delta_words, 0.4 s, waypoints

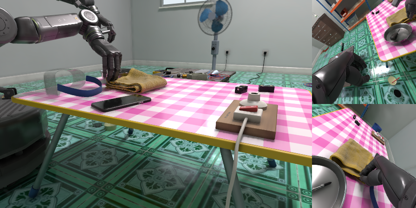R -152 125 772, 5 100 -3, 79 -6 -61, 0, tips 14 39 125, 21 49 125, 4 50 125, -13 47 122, -28 49 109. L -267 -1 1175, 0 100 -1, -97 0 25, 23, tips 15 -28 124, 21 -66 125, 4 -66 125, -13 -66 122, -27 -68 110. Camera 492, 0 28 96, 100 1 0

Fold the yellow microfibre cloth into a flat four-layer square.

R right 2 down 2 near 12t506534484i498482492m501493496r500500500l500501500 L right 0 open 1t500500500i500500500m500500500r500500500l500500500
